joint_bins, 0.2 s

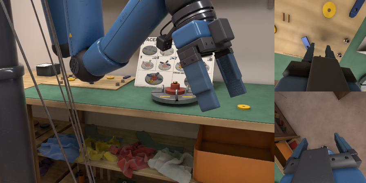R joints 72 -4 135 0 -104 0, 196 -576 224, 14 -43 -89, -95 -31 0, 94. L joints 43 5 102 0 -98 5, 387 504 84, 11 11 -99, 74 -67 1, 40. Torso joints 801. Base. Camera -117 -852 337, 46 85 -26, 88 -48 -1

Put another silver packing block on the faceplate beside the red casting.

128 128 128 128 128 128 255 157 135 116 134 137 96 108 128 128 128 128
